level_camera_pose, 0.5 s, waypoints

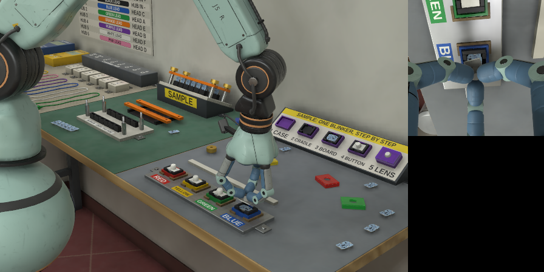R 82 484 923, -7 99 9, 99 6 10, 7, tips 0 -11 132, 10 4 132, -10 5 132. Base. Camera 1327, 0 36 93, 100 0 0
R521621481493599509599506510007t500500500i500500500m500500500 B500500500

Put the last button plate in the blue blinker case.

R521624481494599509600506505000t500501499i498499498m503499498
